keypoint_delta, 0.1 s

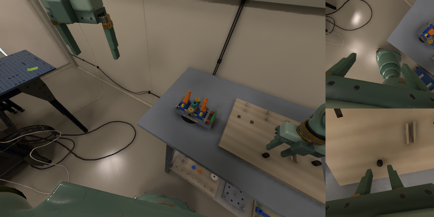R 417 430 148, -1 100 -1, 84 0 -55, 36. L -186 156 324, 0 100 0, 98 0 -19, 110. Base. Camera 514, 0 78 62, 100 0 0

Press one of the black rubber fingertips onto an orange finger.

R500503500500501500500500500 L500500500 B500500500
